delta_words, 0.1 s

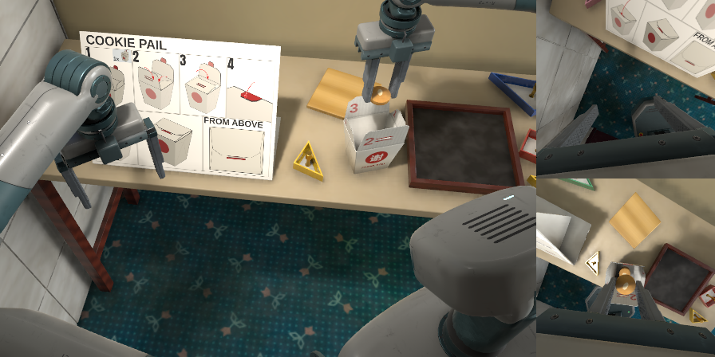R 222 760 737, 0 100 1, 98 0 21, 44. L -264 770 520, 0 100 0, 89 0 46, 128. Base. Camera 973, 0 82 57, 100 0 0

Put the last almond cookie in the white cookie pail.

R right 3 down 5 near 17 tipaway 0 close 3 L right 0 tipaway 0 B500500500
